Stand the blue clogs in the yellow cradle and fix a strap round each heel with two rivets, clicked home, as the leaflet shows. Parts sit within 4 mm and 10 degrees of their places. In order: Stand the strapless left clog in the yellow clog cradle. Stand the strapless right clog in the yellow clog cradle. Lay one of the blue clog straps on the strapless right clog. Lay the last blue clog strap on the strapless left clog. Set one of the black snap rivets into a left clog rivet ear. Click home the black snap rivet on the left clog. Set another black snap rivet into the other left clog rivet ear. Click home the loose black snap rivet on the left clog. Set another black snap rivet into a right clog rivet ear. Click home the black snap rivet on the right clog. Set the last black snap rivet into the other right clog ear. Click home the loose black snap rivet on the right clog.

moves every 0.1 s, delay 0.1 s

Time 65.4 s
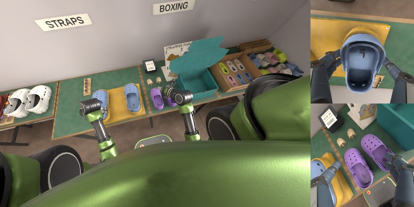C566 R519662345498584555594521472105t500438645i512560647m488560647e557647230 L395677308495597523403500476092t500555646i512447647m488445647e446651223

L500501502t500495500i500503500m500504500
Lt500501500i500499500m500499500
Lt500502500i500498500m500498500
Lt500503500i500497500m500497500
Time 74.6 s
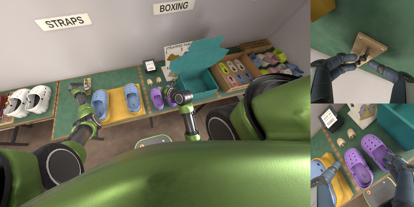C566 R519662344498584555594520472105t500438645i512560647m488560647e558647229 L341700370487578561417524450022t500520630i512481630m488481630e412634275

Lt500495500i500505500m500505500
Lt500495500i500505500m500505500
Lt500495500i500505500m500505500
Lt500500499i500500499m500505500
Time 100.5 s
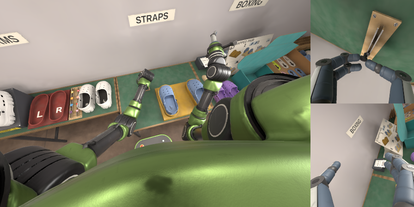C566 R590598382552527581559558444105t500438645i512560647m488560647e552651266 L478686385514576563416543466008t500515629i512487631m488492630e457639274

L520489447491476454500
L521491444487476453500
L521491442483477454500
L522491440480478455500
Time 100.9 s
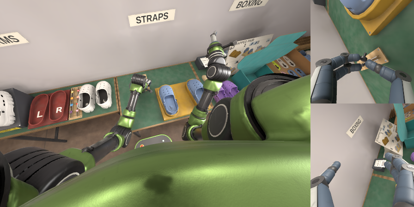C566 R590597382552526582559558444105t500438645i512560647m488560647e552651266 L486681368536569563463573442008t500515629i512487631m488492630e451646260

L522491438476478456500
L523491437473479458500
L524492438470481460500
L525495442468484464500
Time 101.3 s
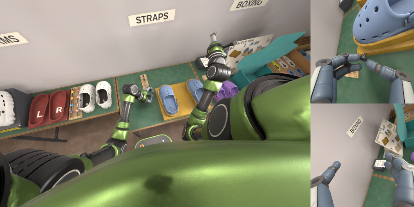C566 R590597382552526582559558444105t500438645i512560647m488560647e553651266 L495678346554561558520558421008t500515629i512487631m488492630e445650244

L525501452470487470500
L525507464476491477500
L523514480485495486500
L519516493493498493500
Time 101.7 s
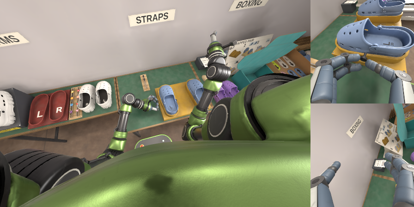C566 R590597382552526581559558444105t500438645i512560647m488560647e553651266 L504678328567557548549514414008t500515629i512487631m488492630e443652232

L512513499
hold
hold
hold
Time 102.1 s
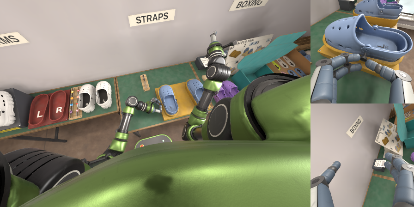C566 R590598382552527581559558444105t500438645i512560647m488560647e552651266 L509682326570556545552505414008t500515629i512487631m488492630e443652232

hold
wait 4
L503500500
L506501500500499499500
L507501500
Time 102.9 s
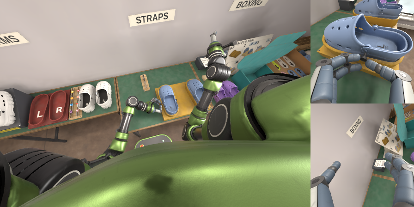C566 R590597382552526581559558444105t500438645i512560647m488560647e553651266 L510682327570556545551505414008t500515629i512487631m488492630e443652232

L505500500
L503499500
L503499501
L503499500
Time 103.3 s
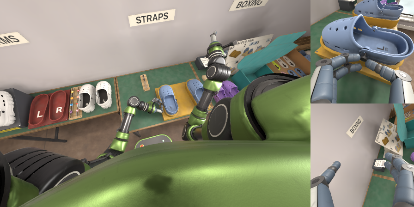C566 R590597382552526581559558444105t500438645i512560647m488560647e552651266 L512683327570555546552505415008t500515629i512487631m488492630e443652232

L503499500
L503499500
L503499500
L504500500
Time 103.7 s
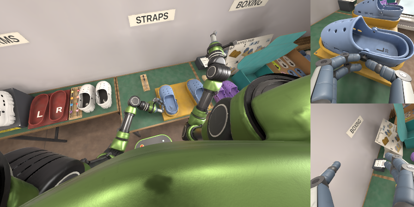C566 R590597382552526581559558444105t500438645i512560647m488560647e552651266 L513683327570555546552505415008t500515629i512487631m488492630e443652233

L504500500
L504500500
L503499500
hold
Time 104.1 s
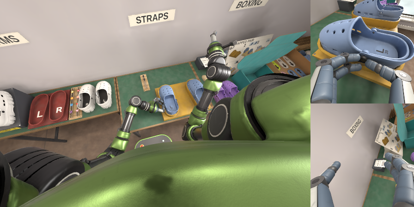C566 R590597382552526581559558444105t500438645i512560647m488560647e553651266 L515683328570555546552505415007t500514629i512487631m488492630e444652234

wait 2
Li500502499
Li500501500
Lt500501500i500499500m500499500
Lt500503500i500498500m500497500
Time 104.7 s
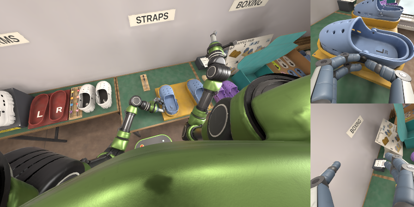C566 R590597382552526581559558444105t500438645i512560647m488560647e553651266 L515683328570555546552505415007t500514629i512487631m488492630e444652234

Lt500504500i500496500m500496500
Lt500504501i500496500m500496500
Lt500504501
Lt500504501
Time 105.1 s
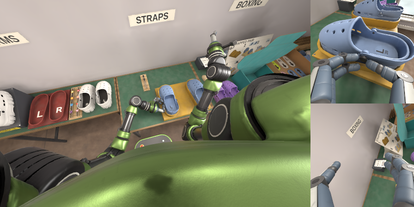C566 R590597382552526581559558444105t500438645i512560647m488560647e553651266 L515683328570555546552505415013t500516628i512483632m488488630e444652234

Lt500504501
L499500498t500504502
L496500498500500501500t500504502
L493499496499499505500
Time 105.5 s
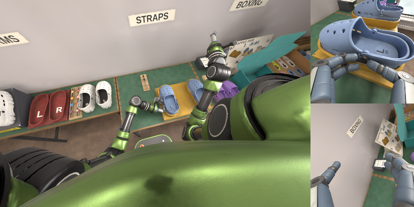C566 R590597382552526581559558444105t500438645i512560647m488560647e553651266 L515683328570555546552505415016t500518628i512482632m488488630e444652234

L491498495498498510500t500498501i500505499m500503500
L491497494496497516500t500496500i500506499m500504500
L492497495496497518500t500495500i500506499m500504501
L495497496496497517500t500495500i500506500m500504501
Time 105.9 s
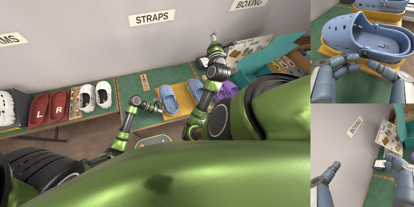C566 R590597382552526581559558444105t500438645i512560647m488560647e552651266 L511682326560566545553509416012t500518629i512486631m488490630e444652233

L497497497497498514500t500495500i500505500m500505500
L500498499498499509500t500495500i500505500
L502499500t500495500i500505500
L504499500t500495500i500504500
